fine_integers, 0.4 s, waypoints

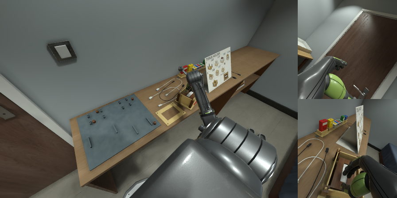R 345 -643 130, 24 -1 -97, -6 -100 0, 18, tips 15 30 124, 24 63 126, 6 64 126, -10 40 66, -21 39 60. L 254 436 388, 90 -44 0, -42 -85 -33, 96, tips 15 12 123, 21 -106 124, 4 -106 125, -13 -107 122, -28 -104 102. Base. Head -40 45. Camera 80 -53 633, 54 -45 -71, -64 -77 0
34459,-64347,13009,31134,-999,3769,1803,1482,3046,12429,2369,6317,12560,617,6382,12574,-990,4019,6576,-2149,3927,5966,25364,43621,38830,19944,-8332,21585,9600,1503,1196,12309,2111,-10564,12424,396,-10617,12531,-1256,-10691,12154,-2815,-10436,10222,0,0,0,-6989,7918

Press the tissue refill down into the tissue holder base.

34397,-66426,13616,31093,-1159,3791,1847,1516,3079,12430,2411,6387,12523,615,6385,12571,-992,4028,6592,-2137,3941,5947,25389,43571,38837,19953,-8320,21575,9600,1501,1195,12310,2112,-10563,12425,396,-10616,12531,-1257,-10692,12153,-2816,-10436,10223,0,15,0,-6973,7916
